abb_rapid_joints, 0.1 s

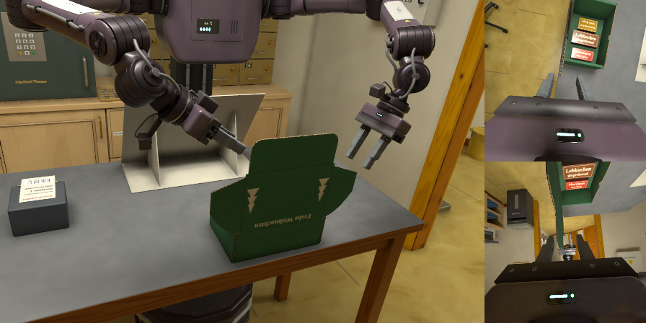R joints 83 52 -88 83 -51 41 44, 567 -127 298, 1 82 -58, -100 1 0, 44. L joints 100 44 -113 78 -57 31 -134, 580 193 229, 1 -45 -89, -100 -8 3, 44. Torso joints 846. Base. Camera 1182 -409 593, -80 40 -44, 41 91 8
T_ROB_R: MoveAbsJ [83.5,52.1,-88.3,82.9,-51.3,41.2,43.7], vmax, fine, tool0;
T_ROB_R: g_MoveTo 43.9;
T_ROB_L: MoveAbsJ [99.5,43.7,-113.4,77.9,-56.5,31.1,-134.1], vmax, fine, tool0;
T_ROB_L: g_MoveTo 44.1;
Set_torso [845.9];
Set_base [0.0,0.0,0.0];

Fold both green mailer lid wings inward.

T_ROB_R: MoveAbsJ [78.9,48.0,-85.9,79.7,-46.3,42.1,44.9], vmax, fine, tool0;
T_ROB_L: MoveAbsJ [96.6,39.8,-114.8,74.2,-53.6,31.9,-139.2], vmax, fine, tool0;
Set_base [0.0,0.1,0.0];
